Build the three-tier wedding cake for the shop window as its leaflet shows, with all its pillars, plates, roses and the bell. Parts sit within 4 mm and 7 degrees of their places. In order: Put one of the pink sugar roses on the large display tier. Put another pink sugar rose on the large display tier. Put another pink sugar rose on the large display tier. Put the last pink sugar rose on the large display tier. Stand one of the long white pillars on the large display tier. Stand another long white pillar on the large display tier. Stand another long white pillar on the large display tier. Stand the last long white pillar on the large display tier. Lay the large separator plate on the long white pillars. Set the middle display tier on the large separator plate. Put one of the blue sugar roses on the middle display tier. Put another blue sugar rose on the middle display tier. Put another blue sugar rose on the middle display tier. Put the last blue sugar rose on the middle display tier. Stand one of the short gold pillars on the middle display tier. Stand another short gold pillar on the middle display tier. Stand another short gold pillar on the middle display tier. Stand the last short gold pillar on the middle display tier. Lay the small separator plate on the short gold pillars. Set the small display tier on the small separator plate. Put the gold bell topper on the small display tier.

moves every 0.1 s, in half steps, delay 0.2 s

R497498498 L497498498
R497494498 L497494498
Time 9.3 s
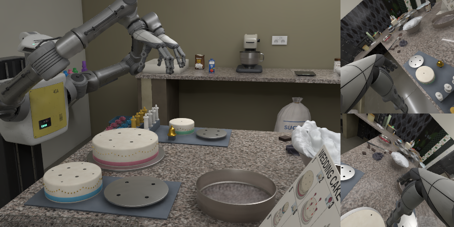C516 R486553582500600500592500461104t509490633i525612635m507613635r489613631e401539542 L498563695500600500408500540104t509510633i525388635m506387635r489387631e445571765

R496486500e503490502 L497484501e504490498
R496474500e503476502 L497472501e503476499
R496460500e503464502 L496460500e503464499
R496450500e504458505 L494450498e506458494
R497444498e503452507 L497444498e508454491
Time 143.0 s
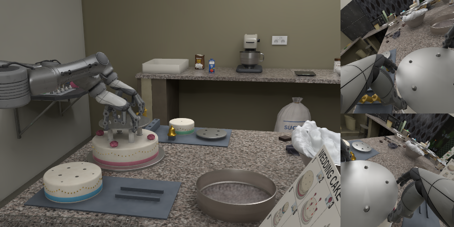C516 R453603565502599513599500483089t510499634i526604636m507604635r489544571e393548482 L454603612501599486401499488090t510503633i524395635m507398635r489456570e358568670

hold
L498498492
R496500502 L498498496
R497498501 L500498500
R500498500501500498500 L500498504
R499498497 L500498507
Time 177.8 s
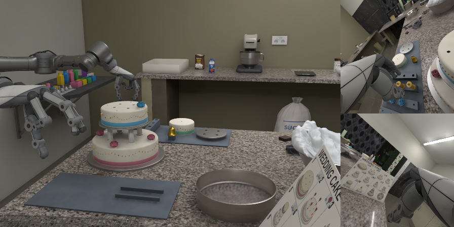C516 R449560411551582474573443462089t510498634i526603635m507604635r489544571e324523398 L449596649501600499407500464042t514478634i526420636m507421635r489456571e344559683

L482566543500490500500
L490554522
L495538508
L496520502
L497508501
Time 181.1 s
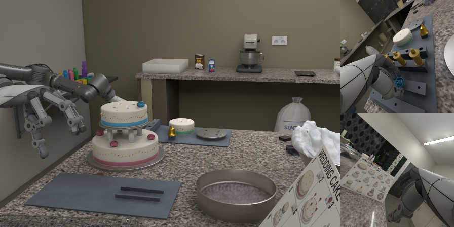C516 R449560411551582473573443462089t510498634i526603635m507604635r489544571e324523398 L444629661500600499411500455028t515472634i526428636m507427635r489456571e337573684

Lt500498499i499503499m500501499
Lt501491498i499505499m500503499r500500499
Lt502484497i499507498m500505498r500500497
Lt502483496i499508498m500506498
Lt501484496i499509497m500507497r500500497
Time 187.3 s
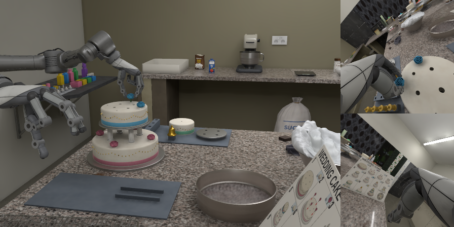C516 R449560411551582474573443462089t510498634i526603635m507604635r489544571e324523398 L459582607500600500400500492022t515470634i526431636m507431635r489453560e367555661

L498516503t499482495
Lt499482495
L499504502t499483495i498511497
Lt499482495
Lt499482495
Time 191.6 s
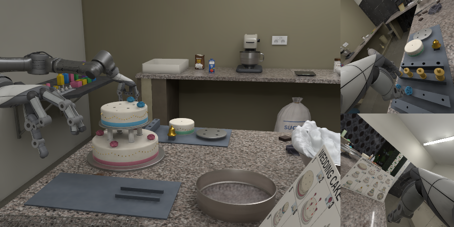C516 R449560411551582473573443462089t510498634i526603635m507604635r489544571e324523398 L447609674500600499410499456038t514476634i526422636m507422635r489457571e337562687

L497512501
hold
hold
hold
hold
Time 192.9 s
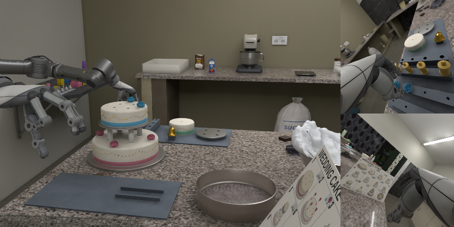C516 R449560411551582473573443462089t510498634i526603635m507604635r489544571e324523398 L447614675500600501411500455038t514476634i526422636m507422635r489457571e337564686

L498548499
L498544499
L497536501
L497524501
L496516500
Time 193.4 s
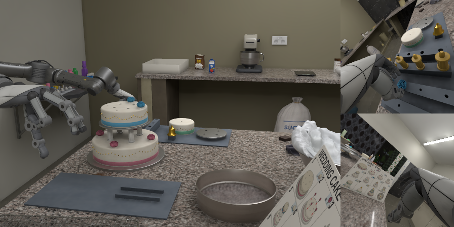C516 R449560411551582473573443462089t510498634i526603635m507604635r489544571e324523398 L447626674499600499411499454038t514476634i526422636m507422635r489457571e337571685

L497508501
hold
hold
hold
Lt501497500i500505500m500503500
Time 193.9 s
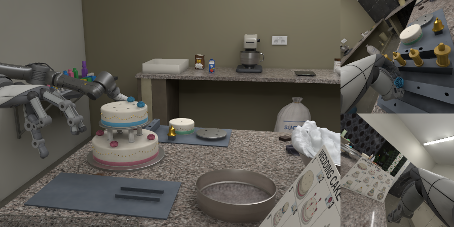C516 R449560411551582473573443462089t510498634i526603635m507604635r489544571e324523398 L447629675500600499411499454038t514476634i526422636m507422635r489457571e337572685

Lt501495500i500506500m500505500
Li500506500
Lt501496500i500506500m500505500
Lt501496500i500506500m500505500
Lt500499500i500506500m500505500
Li500502500m500501500
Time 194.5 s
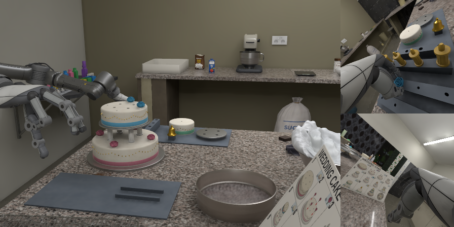C516 R449560411551582473573443462089t510498634i526603635m507604635r489544571e324523398 L447629675500600499411499454026t515471634i526430636m507428635r489457571e337572685

Lt501492498i499504498m500502499r500500499
Lt502484496i498506498m500504498r500500497
Lt502480495i498509497m499507497
Lt502482495r500500497
Lt501483495i499511497m500508497r500500497
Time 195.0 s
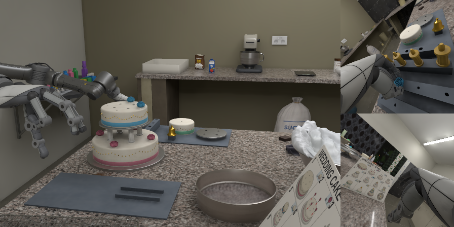C516 R449560411551582473573443462089t510498634i526603635m507604635r489544571e324523398 L447629675500600499411499454023t515470634i526431636m507430635r489456569e337572685

Lt501483495m500508497r500500497
Lt501483495r500500497
Lt501483495r500499497
L498492499t501483495r500499497
L498480499t501483495r500499497
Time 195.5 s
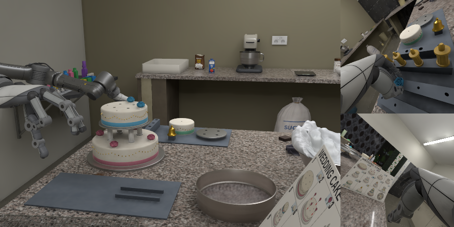C516 R449560411551582473573443462089t510498634i526603635m507604635r489544571e324523398 L447629675500600499411499454022t515469634i527432636m507430635r489456565e337572685

L497460501t501483495r500499497
L497436501t501483495e504466505
L497414493t501483495r500499499e506452506
L497396482500502500500t501483495r500499499
L497398456500508500500t501483495
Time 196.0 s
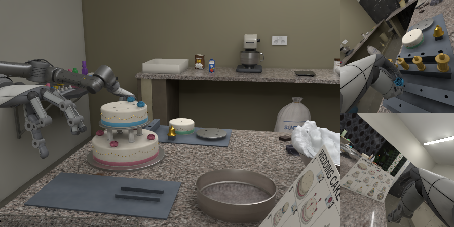C516 R449560411551582473573443462089t510498634i526603635m507604635r489544571e324523398 L447617674500600499411500454022t515469634i527432636m507430635r489455561e337565686

L501408425500512500500t501483495
L500420403500516500500t501483495
L500428391499518502500t501483495
L500430388499518502500t501483495
L501428387500518500500t501483495
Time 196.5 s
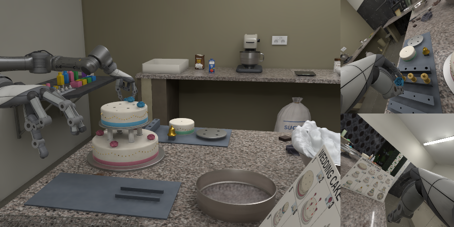C516 R449560411551582473573443462089t510498634i526603635m507604635r489544571e324523398 L448595655500600500407500464022t515469634i527432636m507430635r489454560e342557684

L499428386500518500500t501483495e550474463
L498430387499518502500t501483495
L498430387499518502500t501483495
L501432387500518500500t501483495
L500440384500520500500t501483495i497511496
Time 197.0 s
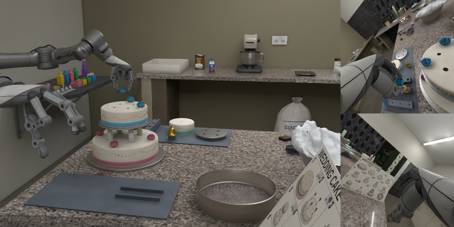C516 R449560411551582473573443462089t510498634i526603635m507604635r489544571e324522398 L448577625500600500402500480022t515469634i527432636m507430635r489454560e355551674

L499458379498520499500t501483495
Re506504502 L498478376498520499500t501483495e554490434
L500496377500520500500t501483496i498511497
L500506384500520500500t501483495m500507498
L498512395498518499500t501483495
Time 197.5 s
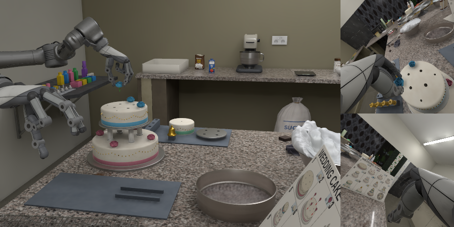C516 R449560411551582473573443462089t510498634i526603635m507604635r489544571e324522398 L449568593500600500400500497022t515470634i526432636m506430635r489454560e370547658

L497518415498514499500t501482495
L497530441498510499500t501483495
L498532466498506499500t500483495m500507497
L497526482t500483495
L497514493t500483495
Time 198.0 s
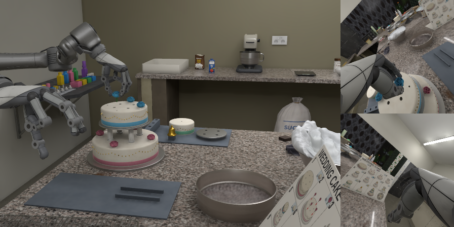C516 R449560411551582474573443462089t510498634i526603635m507604635r489544571e324522398 L450574573500600500400500509022t515470634i526432636m507430635r489454560e377551647

Lt500483495
Lt500483495
Lt500483495
Lt500483495
Lt500483495
Lt500482495
L497500505t500482495
Lt500483495
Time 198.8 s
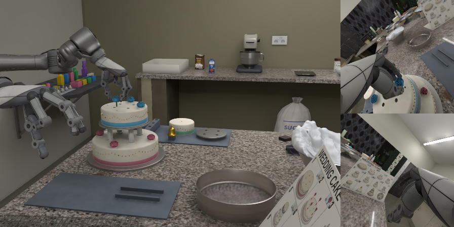C516 R449560411551582473573443462089t510498634i526603635m507604635r489544571e324522398 L450576572500600500400501509022t515470634i526432636m507431635r489454560e377553646

Lt500483495
Lt500483495
Lt500483495
Lt500483495
Lt499483495
Lt499483495
Lt499483495
Lt499482495
Lt499482495
Lt499483495
Lt499483495
L498504503500502500500t499483495m500506498
L497512505499502502500t499483495
L497518505t499483495
L496516502t499483495
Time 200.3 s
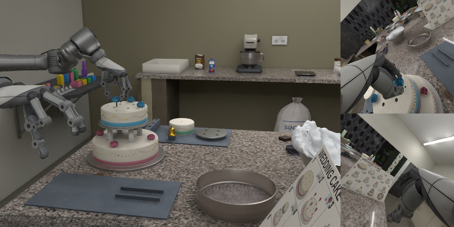C516 R449560411551582474573443462089t510498634i526603635m507604635r489544571e324522398 L450577572500600500400500510022t515470634i526432636m507431635r489454560e377553647

L497512501t499483495
L497508501t499483495
Lt499483495
Lt499483495
Lt499483495
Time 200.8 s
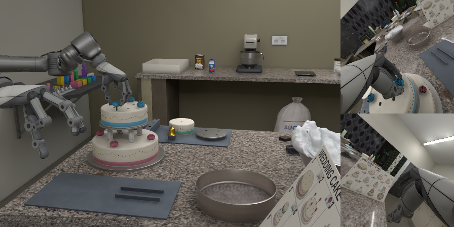C516 R449560411551582474573443462089t510498634i526603635m507604635r489544571e324522398 L450581572500600499400500510023t515470634i526432636m507431635r489454560e376555647

Lt498483495
L498500503t498483495
L498508503t498483495e500500500
L496518502t498483495
L496518502t498483495
L497516501t498483495
L499508502t498483495
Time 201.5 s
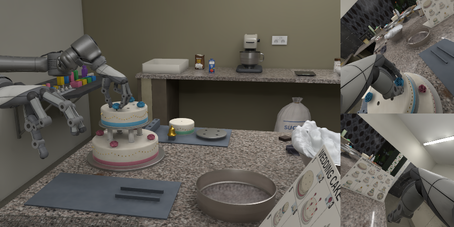C516 R449560411551582473573443462089t510498634i526603635m507604635r489544571e324522398 L450584572500600500400500510023t515470634i526432636m507431635r489454560e376556648

Lt498483495
Lt498482495
Lt498482495
Lt498487497i499508498m500505499
Lt499496499i500503499m500502499
Lt500501500i500499500m500499500
hold
Li499499500m500499500
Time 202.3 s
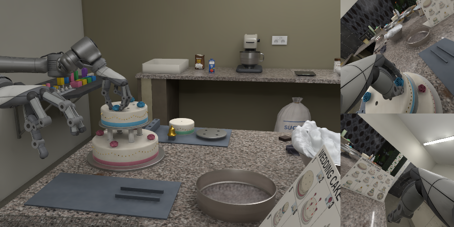C516 R449560411551582473573443462089t510498634i526603635m507604635r489544571e324522398 L450585572500600499400500510024t515471634i526432636m507431635r489454560e376557648

L496500502t500501500i500499500m500499500
Lt500502500i500496500m500497500
Lt499506500i500490500m500492500r500501503
Lt499507500i500489500m500493500r500501506
Li500490499m500496500r500501507
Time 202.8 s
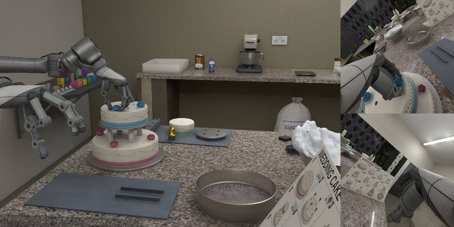C516 R449560411551582474573443462089t510498634i526603635m507604635r489544571e324522398 L450585572500600499400500510028t515473634i526429636m507427635r489454560e376557648

Lt499504499i500494499r500501506
Lr500501505
Lt500499500i500499500r500501504
Lt500497501i500503501
hold
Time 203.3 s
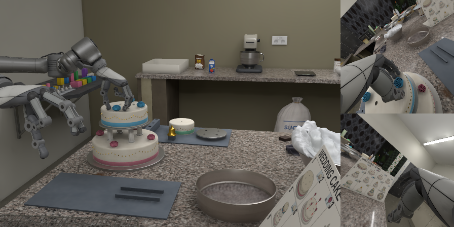C516 R449560411551582474573443462089t510498634i526603635m507604635r489544571e324522398 L450585572500600499400500510044t514480633i526418635m507422635r489456569e376557648

Lt500497500i500504500
Lt500495499i500501500m500502500
L499498502t501492498i500502499m500503499r500500499
L499488502t500495499i500501500
L496474502t500501500m500499500r500501500
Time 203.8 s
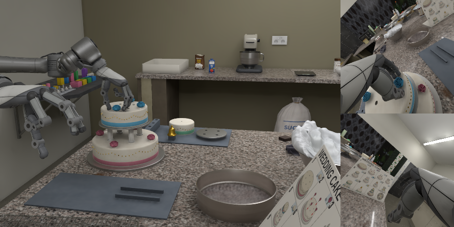C516 R449560411551582473573443462089t510498634i526603635m507604635r489544571e324522398 L450585572500600499400500510037t514475634i526421635m507423635r489456571e376557648

L497450505t499505501i500499501m500497501r500500501
L498432511t499505501r500500501
L498434529500496500500
L497450553500490500500m500499500
L500474583500484500500
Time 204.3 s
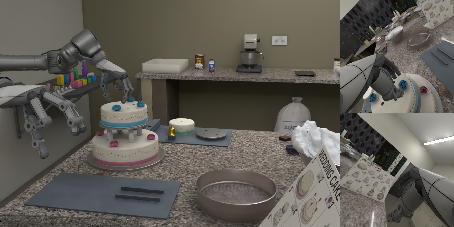C516 R449560411551582474573443462089t510498634i526603635m507604635r489544571e324522398 L450574574500600499400500510039t514476634i526421636m507422635r489456571e376551648

L501494607500480500500e471492553
L499506620500478500500e460496562
L498508627502478501500
L499512628502478501500
L500518626500478500500
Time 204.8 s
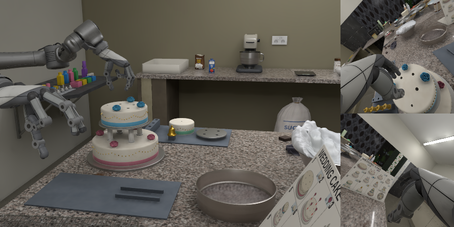C516 R449560411551582474573443462089t510498634i526603635m507604635r489544571e324522398 L450571598500600499400500494040t514477634i526421636m507421635r489456571e366548663

L500528623500478500500
L500538623500478500500
L499548620503478499500
L499550620503478499500e461514535
L499552618500478500500e461514532
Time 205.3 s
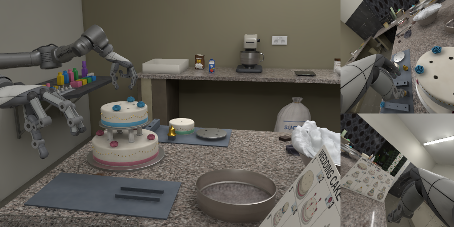C516 R449560411551582474573443462089t510498634i526603635m507604635r489544571e324522397 L450578630500600499403499474040t514477634i526421636m507421635r489456571e354552676

L499550618500478500500e464516527
L499552618501478498500e466516523
L499552618501478498500
L500552616501478498500
L499550613503478499500
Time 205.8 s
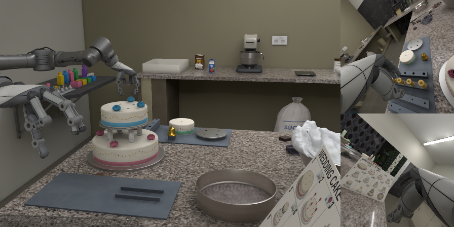C516 R449560411551582474573443462089t510498634i526603635m507604635r489544571e324522398 L450592661500600500410499456040t514477634i526421636m507421635r489456571e343556683

L499554599503482499500
L499556580501486498500
L499556554501490498500
L498552529501494498500
L497542512
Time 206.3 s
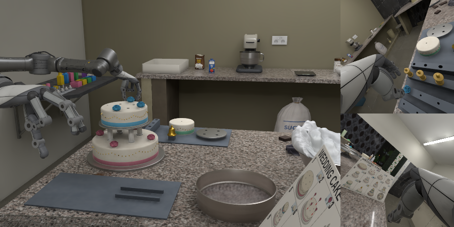C516 R449560411551582473573443462089t510498634i526603635m507604635r489544571e324523398 L450606686500600500419499442040t514477634i526421636m507421635r489456571e340561685

L500526504e505506496
Le508502495
L498500499
hold
hold
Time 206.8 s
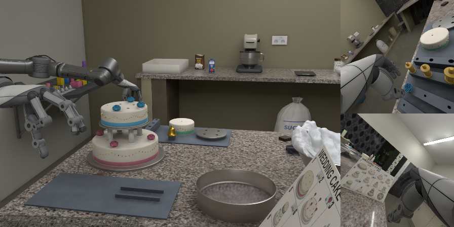C516 R449560411551582473573443462089t510498634i526603635m507604635r489544571e324523398 L450614689500600500420500440040t514477634i526421636m507421635r489456571e340563685

hold
hold
L498498496
hold
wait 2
L498516499500498500500
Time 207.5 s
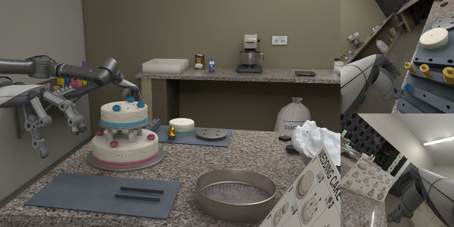C516 R449560411551582473573443462089t510498634i526603635m507604635r489544571e324523398 L450614689500600500420500440040t514477634i526421636m507421635r489456571e340564685

L498534499
L497548498
L497548498
L497542498
L498534499500500500500
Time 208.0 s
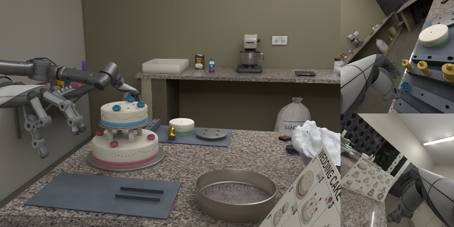C516 R449560411551582473573443462089t510498634i526603635m507604635r489544571e324523398 L450622688500600500420500440040t514477634i526421636m507421635r489456571e340568684

L497524501
L497516501
hold
hold
L497498501
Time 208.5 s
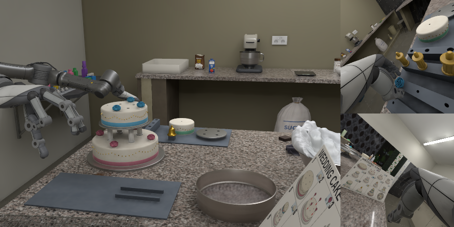C516 R449560411551582473573443462089t510498634i526603635m507604635r489544571e324523398 L450629688500600500420500440040t514477634i526421636m507421635r489456571e340571683

hold
Lt500498500i500503500m500502500
Lt501495500i500506500m500505500
Lt501495500i500506500
Lt501495500i500507500m500505500
Lt501496500i500507500m500505500
Lt501496500i500507499m500505500
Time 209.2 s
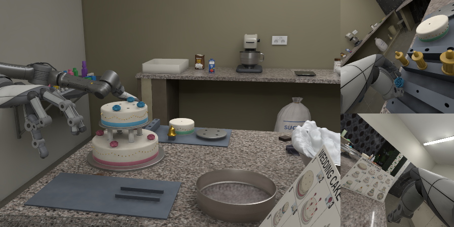C516 R449560411551582473573443462089t510498634i526603635m507604635r489544571e324523398 L450629688500600500420500440030t515473634i526427636m507426635r489456571e340571683

Lt500501500i500502499m500505500
Lt500499500i500503499m500501500
Lt501492498i499505499m500502499r500500499
Lt502484496i499508498m500504498r500500497
Lt501486496
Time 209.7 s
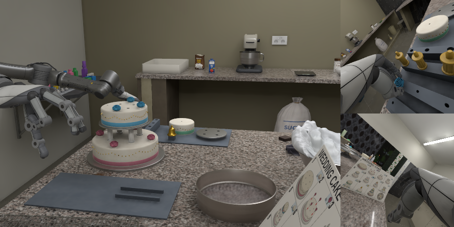C516 R449560411551582473573443462089t510498634i526603635m507604635r489544571e324523398 L450629688500600500420500440026t515472635i526431636m507430636r489456571e340571683

Lt501487497i498508498m500505498r500500497
Lt501487497r500500497
Lt501487497r500500497
Lt501487497r500500497
Lt501487497r500499497
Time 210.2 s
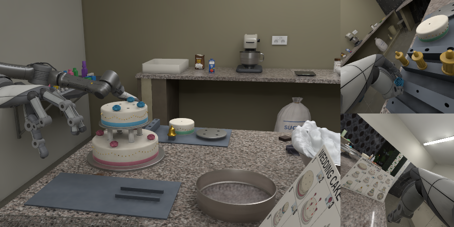C516 R449560411551582473573443462089t510498634i526603635m507604635r489544571e324523398 L450629688500600500420500440023t515470634i526431636m507430635r489456567e340571683

L498488499t501487497r500499497
L498472499t501487497r500499497
L497446501t501487497
L496424500t501487497r500499498e506462506
L496406488499502502500t501486497i499509498m500506498e506450506
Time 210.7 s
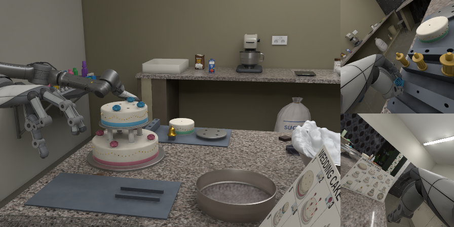C516 R449560411551582473573443462089t510498634i526603635m507604635r489544571e324523398 L450626688500600500420500440023t515470634i526431636m507430635r489455562e340569683

L494402472499508502500t501486496i499509497r500498499
L490414444500516500500t501485496i499510497
L487430420500522500500t501483495i498510497m499507497
L484444402499528502500t501482495i498510497
L483444397499530502500t501482495
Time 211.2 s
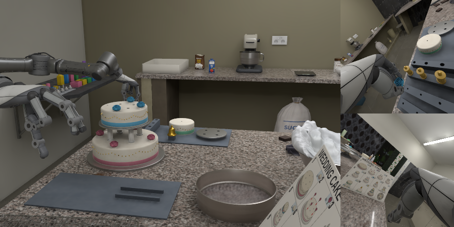C516 R449560411551582473573443462089t510498634i526603635m507604635r489544571e324523398 L449604680500600500416500446023t515470634i526432636m507430635r489453560e339559686

L482446394497530501500t501483495
L483446392497530501500t501483495e518478490
L483446392499530502500t501483495
L482446391499530502500t501483495
L482448391497530501500t501483495
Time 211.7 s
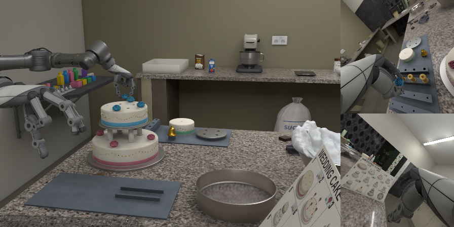C516 R449560411551582473573443462089t510498634i526603635m507604635r489544571e324523398 L445590653500600500405500469022t515470634i526432636m506431635r489453560e342553685

L483448392497532501500t501483495
L483448392499532502500t501483495
L482450391500530500500t501483495
L482456391498530499500t501483495
L480466393497530501500t501483495e544486464
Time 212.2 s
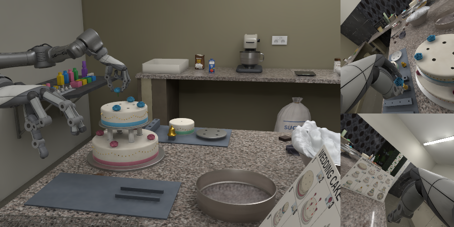C516 R449560411551582473573443462089t510498634i526603635m507604635r489544571e324523398 L442577625499600501400499497022t515470634i526432636m506431635r489453560e351550679

L482478401499528502500t500483495
L485490412500526500500t500483495
L488508433497520501500t500483495
L491522454497514501500t500483495
L493526474498508499500t500483495
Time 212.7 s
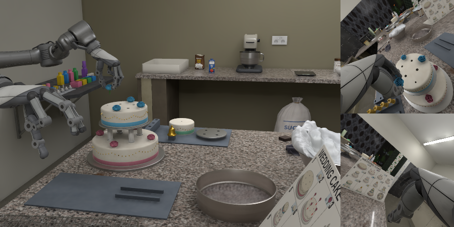C516 R449560411551582473573443462089t510498634i526603635m507604635r489544571e324523398 L438571599500600501402500521022t515470634i526432636m506431635r489453560e360549670

L494520487498504499500t500483495
Lt500483495
L497502501t500483495
Lt500483495
Lt500483495
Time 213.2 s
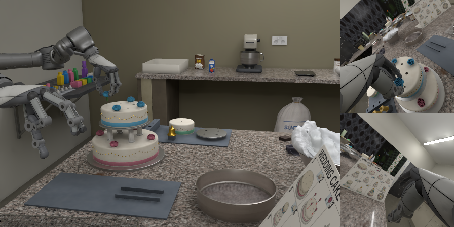C516 R449560411551582473573443462089t510498634i526603635m507604635r489544571e324523398 L437576593500600500403500526022t515470634i526432636m506431635r489453560e361552669

Lt500483495
Lt500483495
L497498505t500483495
Lt500483495
L497498505t500483495
Lt499483495i498511497m501507498
Lt499483495
Lt499483495
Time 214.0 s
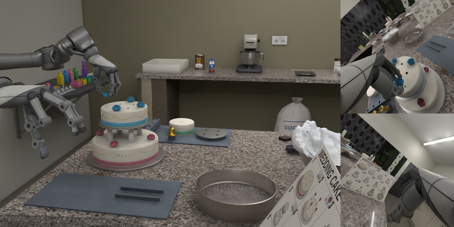C516 R449560411551582473573443462089t510498634i526603635m507604635r489544571e324523398 L437576594500600500403500526022t515470634i526432636m506431635r489453560e361552669

Lt499483495
Lt499483495
Lt499483495
Lt499483495
Lt499483495m499507497
Lt499483495
Lt499483495
L499502502500502500500t499483495
L499510502t499483495
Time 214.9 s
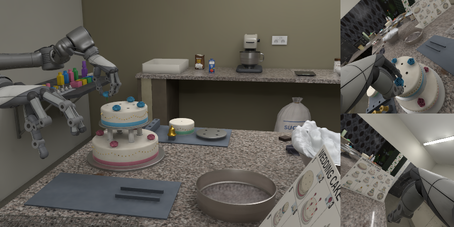C516 R449560411551582473573443462089t510498634i526603635m507604635r489544571e324523398 L437576594500600500403500526022t515470634i526432636m506431635r489453560e361552669

L499516502t499483495
L498516503t499483495
L498514503t499483495
L498512503t499483495
L497506501t499483495
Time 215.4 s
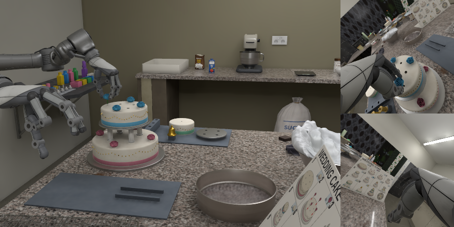C516 R449560411551582474573443462089t510498634i526603635m507604635r489544571e324523398 L438579594499600500404500527022t515470634i526432636m506431635r489453560e360554669

Lt499483495
Lt499483495
Lt499483495
Lt499483495
L498504503t499483495
L498514503t499483495
